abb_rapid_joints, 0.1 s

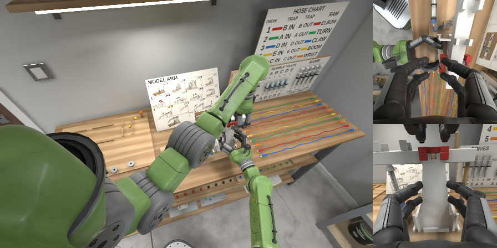R joints -17 -1 16 72 104 -33 2, 623 91 146, 70 71 0, 71 -70 0, 44, tips 19 -30 146, 18 30 146, -18 35 146, -18 -35 146. L joints -12 29 64 20 61 -149 -62, 613 82 250, 0 0 -100, 70 71 0, 24, tips 18 20 147, 18 -20 147, -18 -20 147, -18 20 146. Torso joints 783. Base. Head 29 49. Camera 103 38 777, 58 32 -75, 48 -88 0
T_ROB_R: MoveAbsJ [-16.9,-0.6,15.8,71.9,104.1,-32.9,2.2], vmax, fine, tool0;
T_ROB_R: g_MoveTo 43.8;
T_ROB_R: Set_thumb [18.6,-29.9,146.1];
T_ROB_R: Set_index [18.4,29.9,146.1];
T_ROB_R: Set_middle [-18.4,34.9,146.1];
T_ROB_R: Set_ring [-18.4,-34.7,146.0];
T_ROB_L: MoveAbsJ [-12.3,29.4,63.5,20.0,60.6,-148.6,-61.8], vmax, fine, tool0;
T_ROB_L: g_MoveTo 24.0;
T_ROB_L: Set_thumb [18.2,20.4,146.6];
T_ROB_L: Set_index [18.4,-19.7,146.6];
T_ROB_L: Set_middle [-18.4,-19.8,146.7];
T_ROB_L: Set_ring [-18.4,19.7,146.5];
Set_torso [783.1];
Set_base [0.0,0.0,0.0];
Set_head [28.7,48.6];

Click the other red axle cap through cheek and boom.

T_ROB_R: MoveAbsJ [-16.9,-0.6,15.8,71.9,104.1,-33.0,2.2], vmax, fine, tool0;
T_ROB_R: g_MoveTo 29.2;
T_ROB_R: Set_thumb [18.4,-14.9,142.1];
T_ROB_R: Set_index [17.4,8.9,140.3];
T_ROB_R: Set_middle [-19.4,8.9,139.1];
T_ROB_R: Set_ring [-19.4,-10.7,140.0];
T_ROB_L: MoveAbsJ [-12.5,29.3,62.8,20.5,60.1,-148.1,-62.1], vmax, fine, tool0;
T_ROB_L: Set_thumb [18.2,20.6,146.6];
T_ROB_L: Set_index [18.4,-19.8,147.1];
T_ROB_L: Set_middle [-18.4,-20.0,147.3];
T_ROB_L: Set_ring [-18.4,19.8,146.4];
Set_head [28.8,48.6];
